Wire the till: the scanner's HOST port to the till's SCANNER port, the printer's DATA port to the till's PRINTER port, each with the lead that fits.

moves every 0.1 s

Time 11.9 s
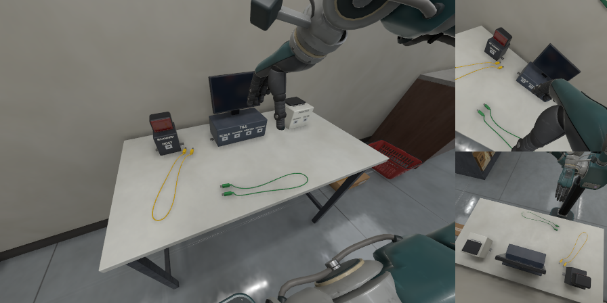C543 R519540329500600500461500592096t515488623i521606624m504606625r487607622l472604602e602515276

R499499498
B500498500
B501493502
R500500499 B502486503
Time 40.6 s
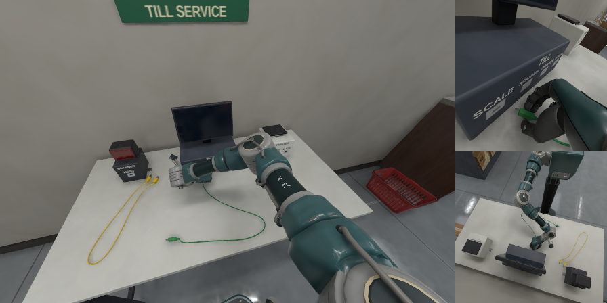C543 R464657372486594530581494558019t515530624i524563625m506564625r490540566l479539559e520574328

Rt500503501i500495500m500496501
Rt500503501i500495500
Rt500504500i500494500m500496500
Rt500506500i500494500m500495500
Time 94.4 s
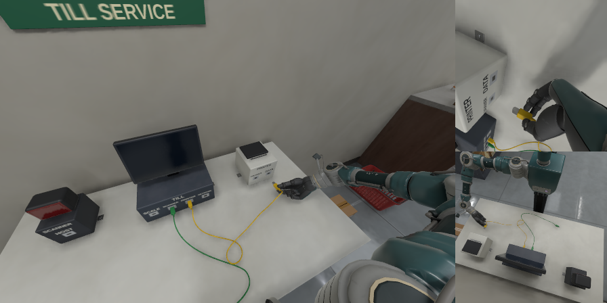C543 R555643349400508495507599514009t514533624i523558625m506556625r490543555l478542551e610560284

R509513511
R503505503500500502500
hold
hold
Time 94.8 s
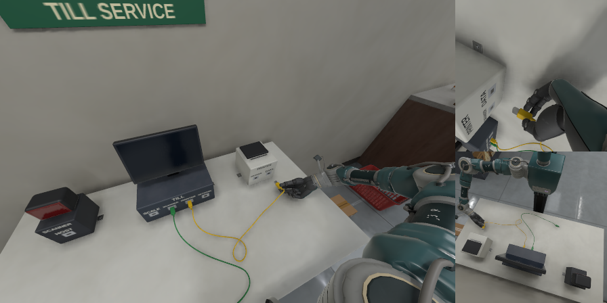C543 R558646352400503494502599513009t514533624i523558625m506556625r490543555l478542551e607562290

R499499499
R498500502500501499500
R496500508498501498500
R494500513496501497500
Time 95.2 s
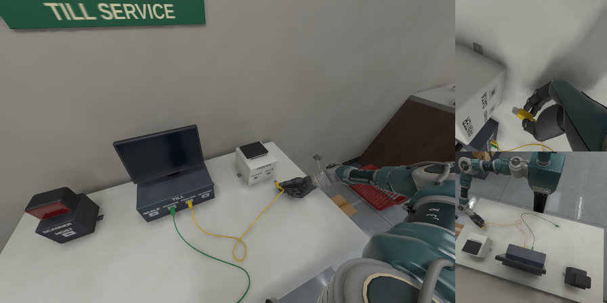C543 R558647353400504495503599513009t514533624i523558625m506556625r490543555l478542551e606563291

R492501518495501496500
R492501519495502496500e489507515
R493501517496502497500e490508513
R495501512497502497500
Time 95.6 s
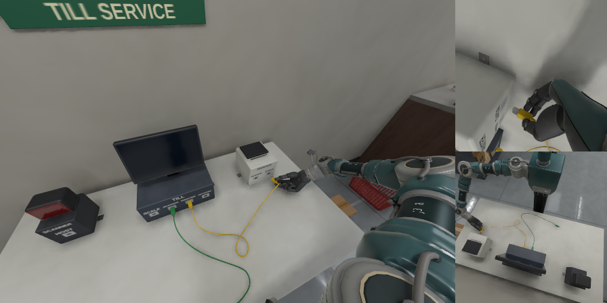C543 R555648362400509497508600505009t514533624i523558625m506556625r490543555l478542551e603565297

R495500509
R496498506
R497499503
hold
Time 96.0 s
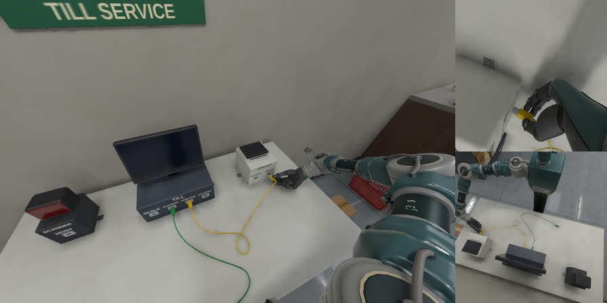C543 R554648365401510498510599504009t514533624i523558625m506556625r490543555l478542551e601565299

R499499498
hold
hold
hold
R499499500
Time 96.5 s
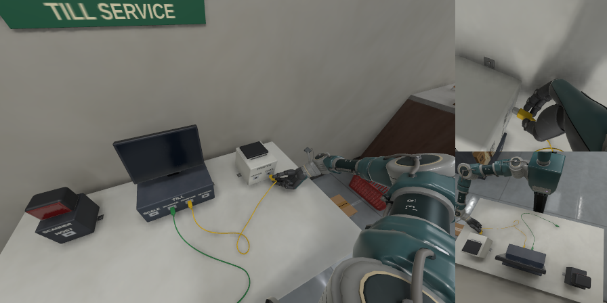C543 R553648365401510498510599504009t514533624i523558625m506556625r490543555l478542551e601565299

R499499501
R498499501
R498499501
R497499502
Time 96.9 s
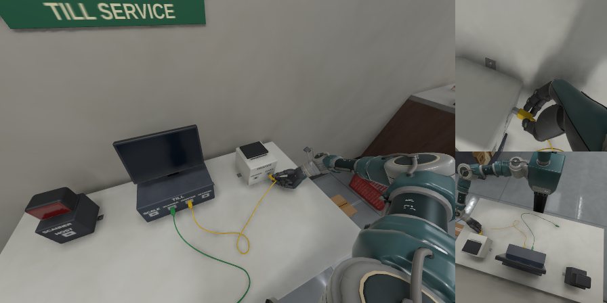C543 R553648366401510498510599504009t514533624i523558625m506556625r490543555l478542551e600565300

R497499503
hold
R497498502
hold
hold
